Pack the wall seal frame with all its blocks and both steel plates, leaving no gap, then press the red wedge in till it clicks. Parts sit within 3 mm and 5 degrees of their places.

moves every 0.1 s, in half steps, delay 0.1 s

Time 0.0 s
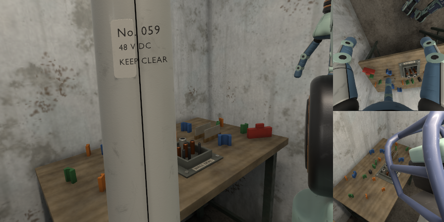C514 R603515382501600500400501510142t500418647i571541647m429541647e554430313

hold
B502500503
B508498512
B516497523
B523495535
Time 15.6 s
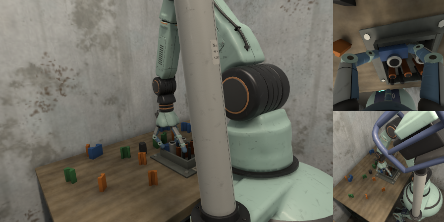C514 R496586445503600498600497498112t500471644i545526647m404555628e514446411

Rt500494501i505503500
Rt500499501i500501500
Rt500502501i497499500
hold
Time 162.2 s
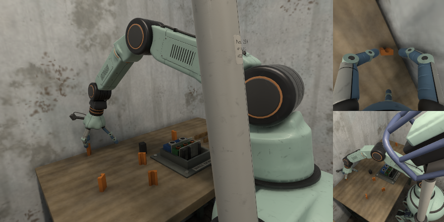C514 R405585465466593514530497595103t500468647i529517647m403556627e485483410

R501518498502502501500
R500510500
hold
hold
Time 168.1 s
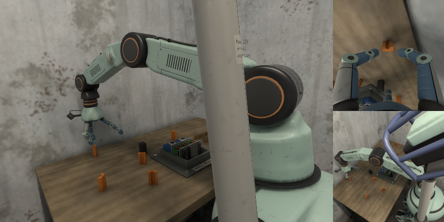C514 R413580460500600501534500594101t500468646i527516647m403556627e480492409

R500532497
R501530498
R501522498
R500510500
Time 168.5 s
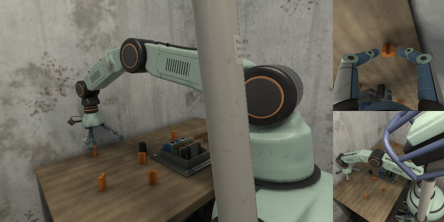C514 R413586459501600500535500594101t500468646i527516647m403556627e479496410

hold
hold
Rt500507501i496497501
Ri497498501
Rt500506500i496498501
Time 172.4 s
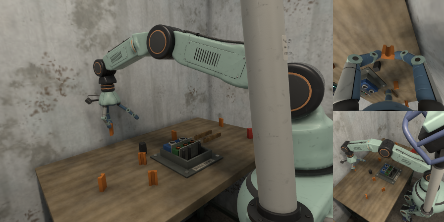C514 R432565469500600500535500594090t500475647i518512647m403556627e501487418

B493465500
B493467500
B493469500
B494472500
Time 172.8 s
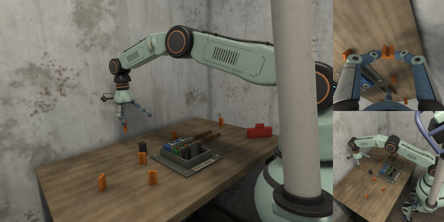C514 R446565476500600500535500594090t500475647i518512647m403556627e516487425

B496476500
B497480500
B497485500
B498490500
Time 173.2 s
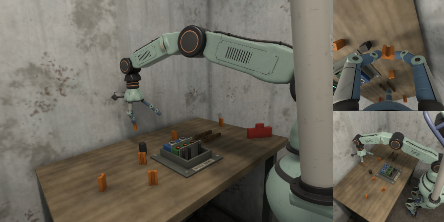C514 R458565482500600500535500594090t500475647i518512647m403556627e526487430

hold
hold
hold
hold
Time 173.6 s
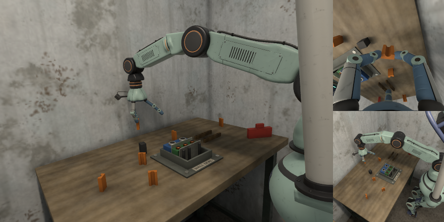C514 R460565483500600500535500594090t500475647i518512647m403556627e528487432

hold
hold
hold
R512500486500484500500
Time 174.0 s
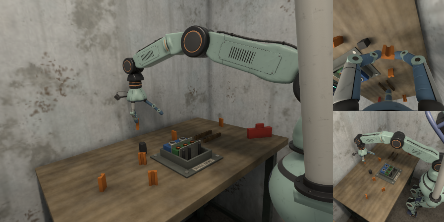C514 R460565483500600500535500594090t500475647i518512647m403556627e528487432

R526500470500466500500
R546500447500442500500
R562500427499418502500
R572500415499404502500
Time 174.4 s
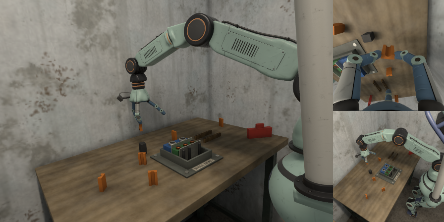C514 R465566477500600500510500599090t500475647i518512647m403556627e532475428

R579502410500398500500
R581502408500396500500
R579502410500398500500
R579502410498396499500
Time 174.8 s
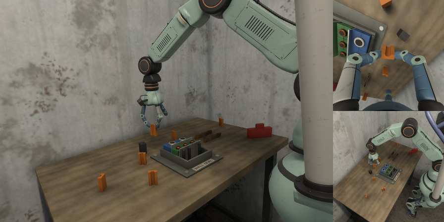C514 R482566458499600501440498580090t500475647i518512647m403556627e543455418

R579502410500396497500
R577502413500400497500
R570502420498410499500
R551502441498430499500
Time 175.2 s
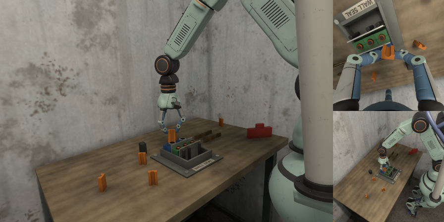C514 R497566441498600502403498523090t500475647i518512647m403556627e554443408

R533502462498454499500
R516502482498478499500
hold
hold
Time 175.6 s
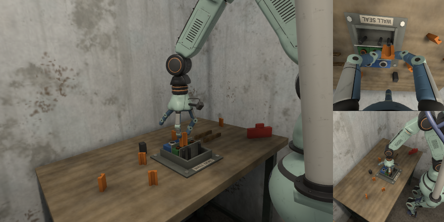C514 R507567430498600501403498477090t500475647i518512647m403556627e559438403

hold
R498512496501498496500
R498522493502496494500
R496516499
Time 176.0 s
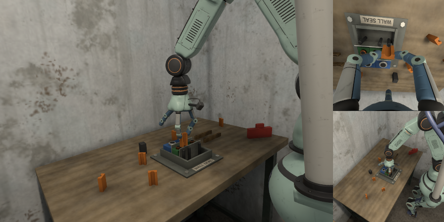C514 R507568429500600501403500476090t500475647i518512647m403556627e558439403

R493506508
R492500512
R491500511
R495502506
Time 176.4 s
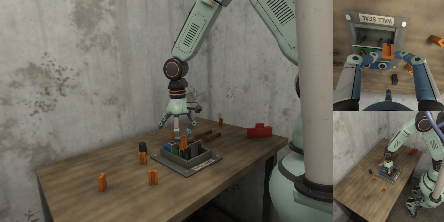C514 R506570430501600502403501475090t500475647i518512647m403556627e555441405

R499506502
R500514500
R501522498
R501526498
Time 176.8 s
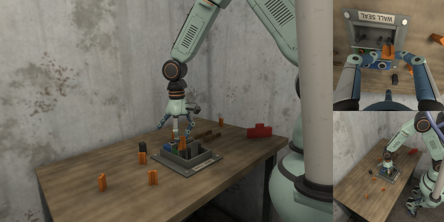C514 R505572431501600501403501475090t500475647i518512647m403556627e554442406

R501530498
R501530498
R500528500
R500516500
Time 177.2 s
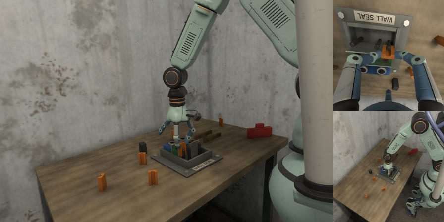C514 R505578430501600501403501475090t500475647i518512647m403556627e550445408

R500504500
hold
hold
R500500500t500494499i504502499
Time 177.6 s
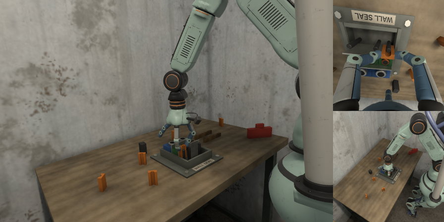C514 R505580430501600501403501475090t500475647i518512647m403556627e549446408

Rt500495498
hold
Rt500494500i505503500
Rt500497501i505502500
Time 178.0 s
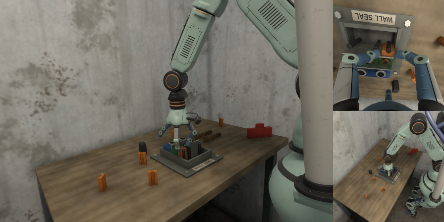C514 R505580430501600501403501475095t500470645i521514646m403556627e549446408

hold
hold
Rt500501501
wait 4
R497490500500502500500
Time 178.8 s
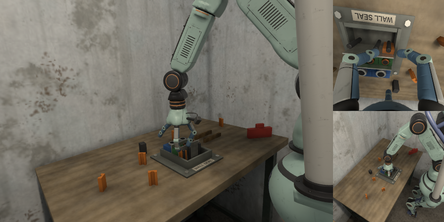C514 R505580430501600501403501475100t500468647i526516646m403556627e549446408

R492478501500508500500
R472470505500524500500
R451472510500542500500
R426484515500564500500
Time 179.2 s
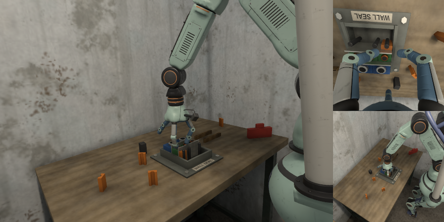C514 R503576431501600501401501483100t500468647i526515646m403556627e550445407

R408496517499578502500
R402502518499580502500
R406508519500572503500
R417516515500550503500
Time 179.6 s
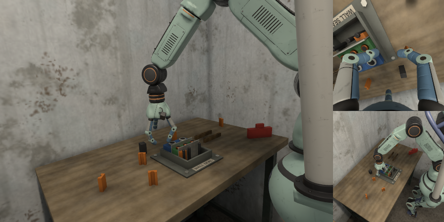C514 R484574434501600500407501537100t500468647i526515646m403556627e541451409

R431522512500528503500
R452520509502512501500
R471514506
R487508502
